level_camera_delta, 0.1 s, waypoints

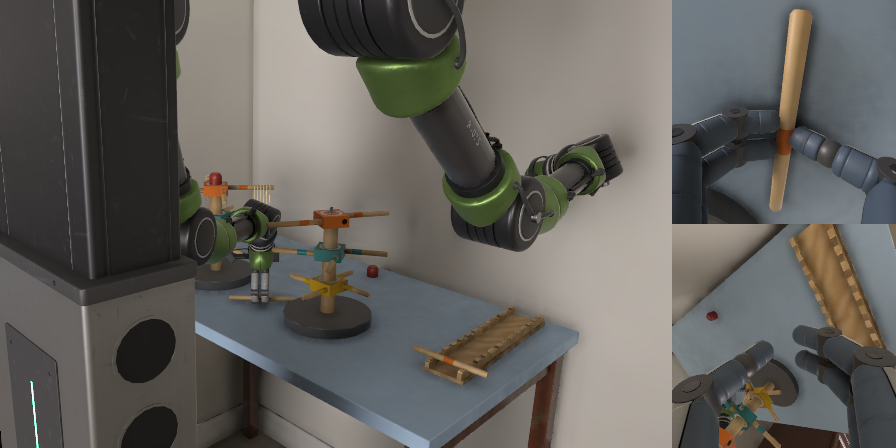R 390 319 1239, -20 87 45, 35 49 -80, 16, tips 0 -17 146, 12 15 146, -12 16 147. L -159 582 1417, 0 100 0, -5 0 100, 7, tips 0 13 129, 12 -11 131, -12 -11 131. Base. Camera 582, 1 26 97, 100 -4 0

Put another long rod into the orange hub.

R499500501501500500499t500500500i500501500m500500500 L481501491500493500493t500498499i500502499m500502499 B500500500
